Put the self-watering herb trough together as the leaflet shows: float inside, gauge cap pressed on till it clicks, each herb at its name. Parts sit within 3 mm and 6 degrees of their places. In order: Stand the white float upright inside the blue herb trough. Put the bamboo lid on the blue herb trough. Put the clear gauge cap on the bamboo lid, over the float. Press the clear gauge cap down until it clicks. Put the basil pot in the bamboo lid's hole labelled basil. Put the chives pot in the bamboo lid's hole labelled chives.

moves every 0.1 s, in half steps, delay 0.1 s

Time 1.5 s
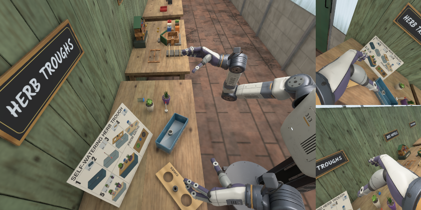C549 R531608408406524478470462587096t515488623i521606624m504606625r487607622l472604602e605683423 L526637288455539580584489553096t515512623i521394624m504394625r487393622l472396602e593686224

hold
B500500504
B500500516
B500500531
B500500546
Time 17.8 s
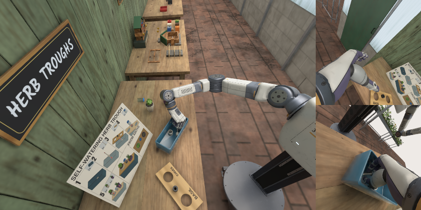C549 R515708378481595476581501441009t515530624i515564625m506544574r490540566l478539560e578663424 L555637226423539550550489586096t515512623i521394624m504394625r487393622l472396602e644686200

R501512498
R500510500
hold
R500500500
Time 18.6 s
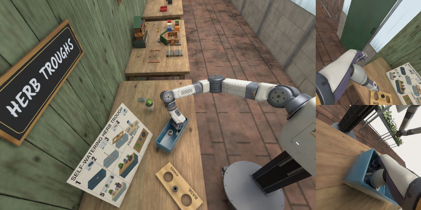C549 R515710378481595476581501441009t515530624i515564625m506544574r490540566l478539560e578664424 L555637226423539550550489586096t515512623i521394624m504394625r487393622l472396602e644686200

hold
R502500501t500504500i501496500
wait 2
Rt500503500i500496500m500500501
Rt500503500i500496500
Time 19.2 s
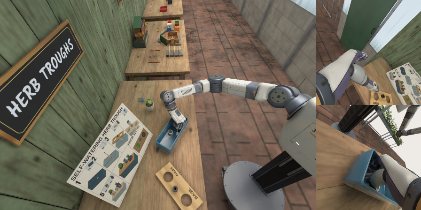C549 R515710378481595476581501441004t515534624i516561625m506544574r490540566l478539560e578663424 L555637226423539550550489586096t515512623i521394624m504394625r487393622l472396602e644686200

Ri500496500
Rt500503500i501495500
Rt500503500
Rt500502499i501496498
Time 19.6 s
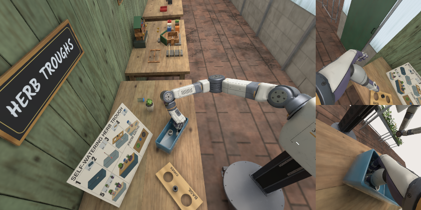C549 R515710378481595476581501441000t515536624i516558626m506543574r490540566l478539560e578663424 L555637226423539550550489586096t515512623i521394624m504394625r487393622l472396602e644686200

Rt500504498i501494497m500500497r500500497l501500498
hold
Rt501506499i501495499m500500497r500500497l501500497
Ri500496500m500500497r500500497
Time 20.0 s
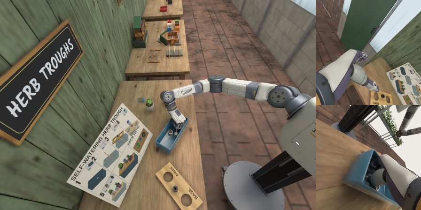C549 R515710378481595476581501441000t515537623i516555625m506543572r490540564l479539558e578664424 L555637226423539550550489586096t515512623i521394624m504394625r487393622l472396602e644686200

Rm500500497l500500498
Ri500496499m500500497r500501498l500500498
Rm500500497r500501498l500501498
Rt501503499i500497499
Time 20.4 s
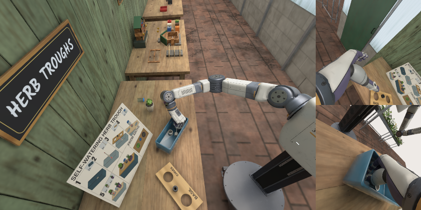C549 R515710378480595476581502441000t515538624i516555626m506544569r490540561l479539555e579663424 L555637226423539550550489586096t515512623i521394624m504394625r487393622l472396602e644686200

Rt501502499i500499499m500501500r499500500
R499500502t500501500i500500501m500500502r500499501l500499501
Rt500498500i500502500
Rt500496500i500504500
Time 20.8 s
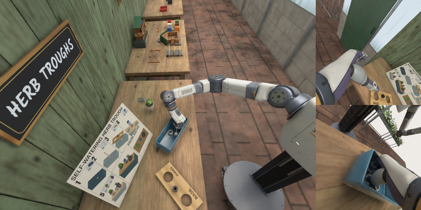C549 R515710378480595476581502441000t515537624i516556626m506544568r490541560l479540554e579663424 L555637226423539550550489586096t515512623i521394624m504394625r487393622l472396602e644686200

R497502501t500496500
R497504501
R500506500t500499500i499503499
Ri499503499
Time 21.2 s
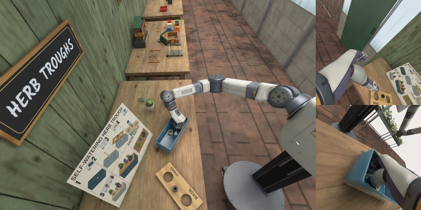C549 R515710379480595476581502441003t515533624i516559626m506544569r490540561l478539555e578663424 L555637226423539550550489586096t515512623i521394624m504394625r487393622l472396602e644686200

hold
hold
Rt500504500i500499501m500500505r500500505l500500504
hold
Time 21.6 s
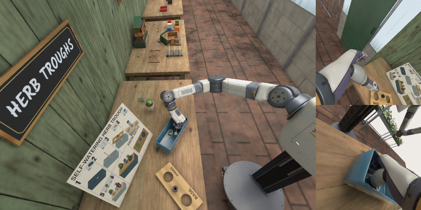C549 R515710379480595476581502441003t515533624i516559624m507544569r490540561l478539555e579663424 L555637226423539550550489586096t515512623i521394624m504394625r487393622l472396602e644686200

Rt500504500i500498501
Rt500504500i500496500
Rt500504500i500496500
Rt500502500
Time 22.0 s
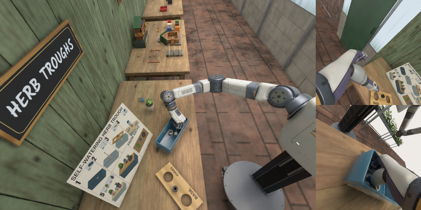C549 R515710379480595476581502441000t515538624i516557626m507544574r490540566l478539559e579663424 L556637226423539550550489586096t515512623i521394624m504394625r487393622l472396602e644686200

Rt501503499i501496499
Rt501505498i501494498m500500497r500500497l501501498
Rt501507498i501493498
Ri501493498m500500497r500500497l501500497
